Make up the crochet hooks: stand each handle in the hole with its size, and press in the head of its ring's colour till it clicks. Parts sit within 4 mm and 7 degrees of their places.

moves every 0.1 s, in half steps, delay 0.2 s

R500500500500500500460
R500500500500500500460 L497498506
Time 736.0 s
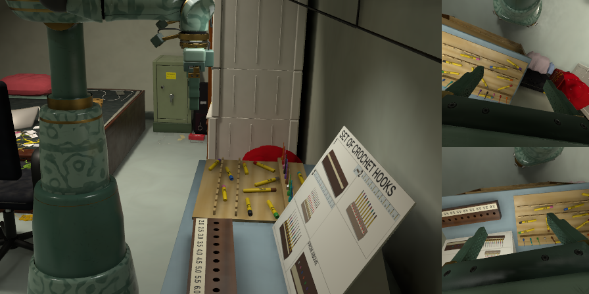C518 R485568536500600500492500600110e413506527 L478565621500600500492500600110e414505655

R500498500500500500460 L492496519
R495492495500498500460 L485492540
R488484483500492500500 L478488563
R476470465500472500500 L471486578
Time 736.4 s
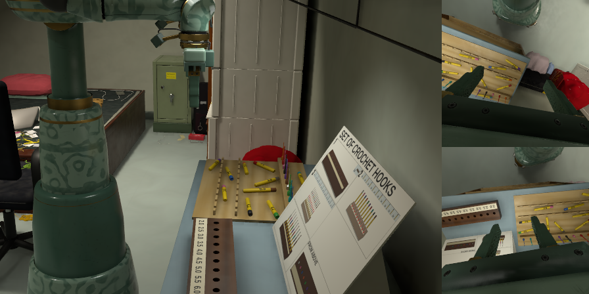C518 R485568535500600500491500600029e413505527 L477564625500600500492500600110e411505657

R465454446500444500500 L468484585
R458444435500424500500 L468484585
R457442429500416500500 L468484585e458502555
R459444432500420500500 L470484582
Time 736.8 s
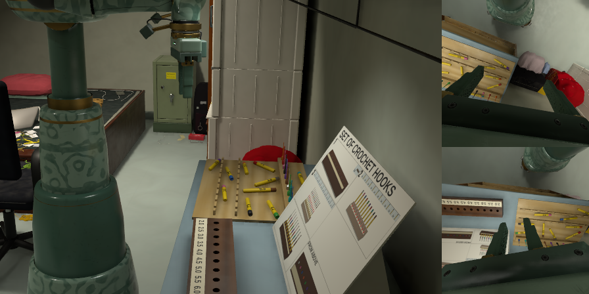C518 R480561527500600500465501594030e409504520 L471561640501600500493500600110e404507664

R462448440500432502500 L470486582
R470460455502454502500 L476488567
R482474472502478502500 L484492548
R492488485500492500500 L491496525
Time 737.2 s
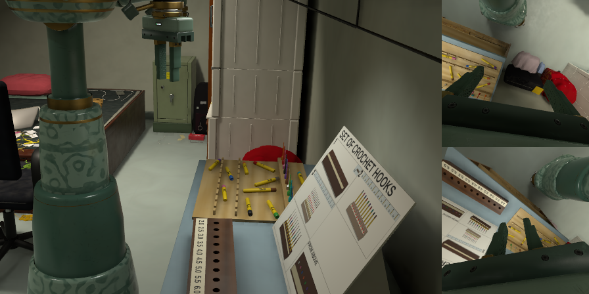C518 R471549513500600500421500561030e400495499 L464558658501600500493500600110e394507677

hold
R500500498
hold
hold
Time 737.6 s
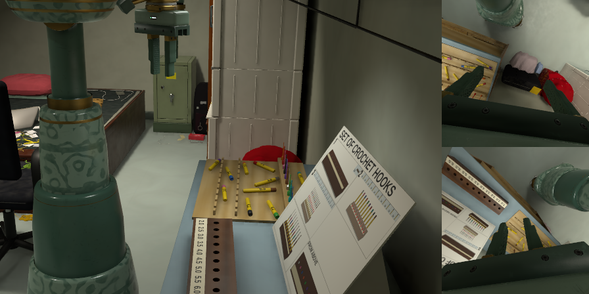C518 R470547511500600500419500558030e399493497 L463557661500600500493500600110e393506679

R500502500 L500502500
R500508500e504500487 L500508500e500508498
R500518500e507500473 L500518502e500520496
R498528500e508506469 L500526500e497532494
R498536500e508512469 L500534500e497538492
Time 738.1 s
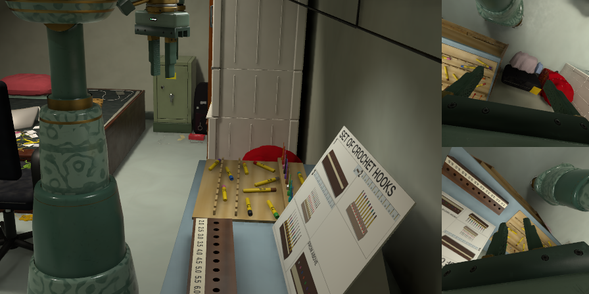C518 R470549511500600500419500559030e399493495 L463559661500600500493500600110e393508679

R498544500e509518473 L500544500e497542492
R500550500e509522477 L498552500e497544494
R500552500e510526481 L498552500e498544496
R500546500e508528483 L500546500e498544496
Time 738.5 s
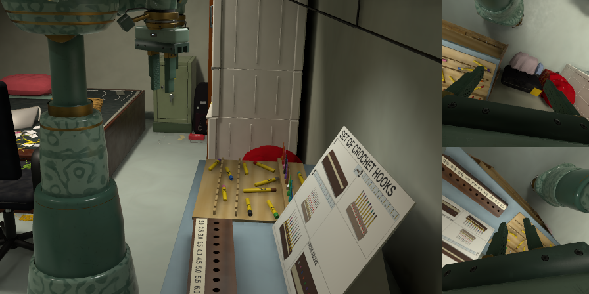C518 R470558511500600500419500559030e401497489 L463568661500600500493500600110e392517677

R500544500e508528485 L500546500e500544496
R500540500e508528487 L500542500e500544496
R498540500e506530487 L498542500e497544494
R498542502e507530489 L500542500e497544494
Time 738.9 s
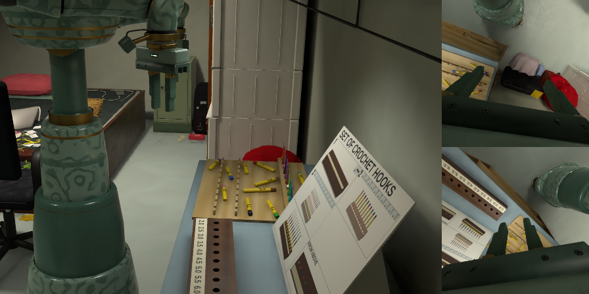C518 R470568511500600500419500559030e403503486 L463578661500600500493500600110e392526676

R498542500e507530489 L500542500e500544496
R500542500e509532489 L500542500e500544496
R500544500e509532489 L500544500e498546496
R500544500e509532491 L498544500e497546494
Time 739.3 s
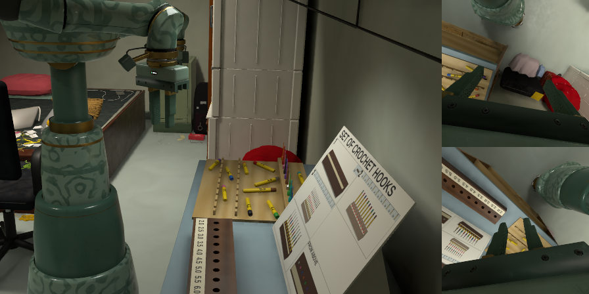C518 R470577511500600500419500559030e404509484 L464587661500600500493500600110e392535676

R500544500e509532491 L498544500e497544494
R500540500e509532491 L500542500e499544494
R498542500e507532491 L500542500e499544494
R500540500e507532491 L500540502e499544494
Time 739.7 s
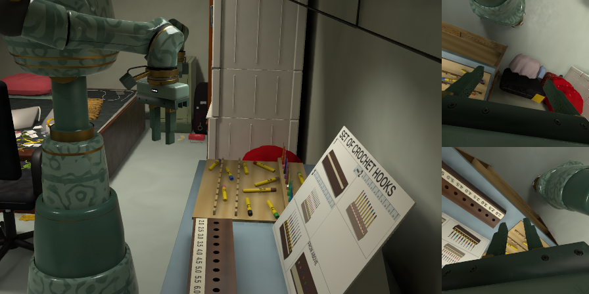C518 R470586511500600500419500559030e406516482 L463596661500600500493500600110e392544674

R500542500e509532491 L498542500e499544494
R498546500500500502500e509532491 L500546500e499544494
R500544500e509532493 L500544500e499544494
R500540500e509530491 L500540500e499544494
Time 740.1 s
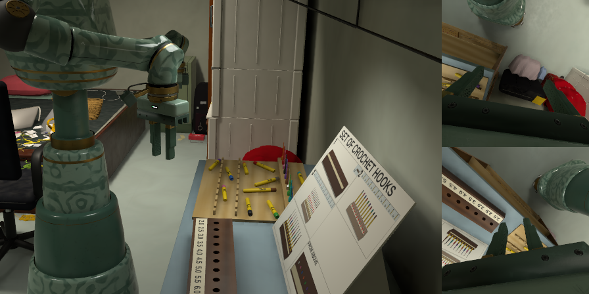C518 R470595511500600500419500559030e407522480 L463605661500600500493500600110e392554673

R500540500e509528491 L498540500e499544492
R500540500e509528491 L500540500e499544492
R498542500e509528491 L500542500e499544490
R500544500e511528491 L500544500e499544490
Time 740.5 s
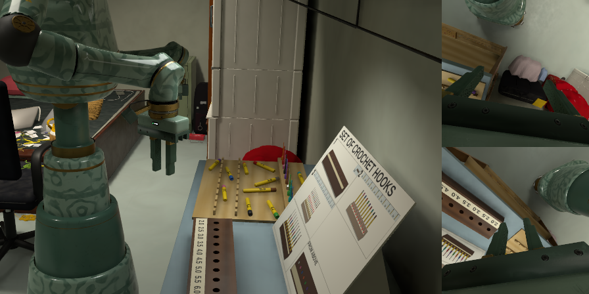C518 R470604511500600500419500559030e409529478 L463614661500600500493500600110e391563672

R500540500e513524488 L500540500e498544486
R500532500e512520486 L500532500e500544484
R498522500e512510486 L500522500e500536482
R500512502e511500491 L500512500e500522482
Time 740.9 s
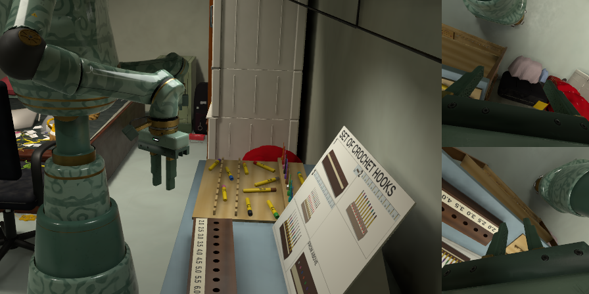C518 R470612511500600500419500559030e412534476 L463622661500600500493500600110e391572669

Re507494495 L500504500e499506488
Le499500494
hold
hold
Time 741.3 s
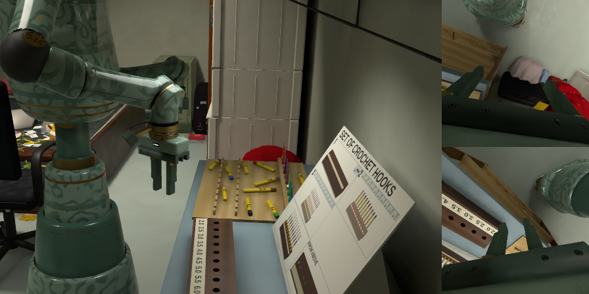C518 R470614511500600500419500559030e413533474 L464624661500600500493500600110e391575666

hold
B500500502
B502499510
B505498523
B508497538
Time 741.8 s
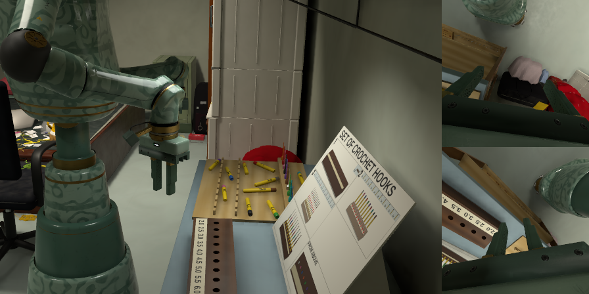C518 R471614512500600500418500558030e415534475 L463624662500600500492500600110e391575666

B511496551
R500500500 B513496561
B515495569
B516495574
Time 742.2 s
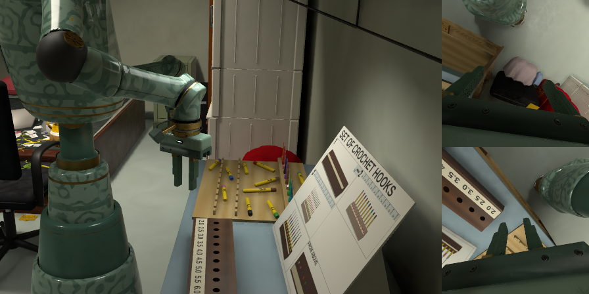C518 R487614522500600500411500546030e436534478 L459624670500600500478500598110e386575664

B517495577
B517495577
B516495575
B515495569
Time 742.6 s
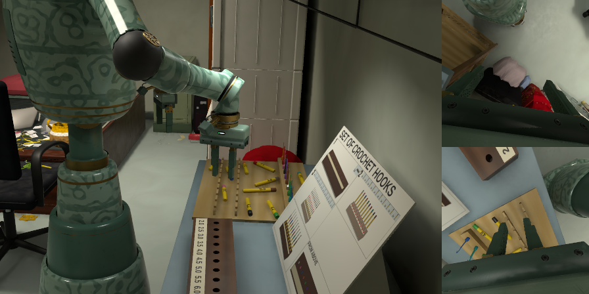C518 R509614543500600500403500526030e470533489 L450624681500600500457500590110e380575660

B513496560
B511496549
B508497537
B505498523
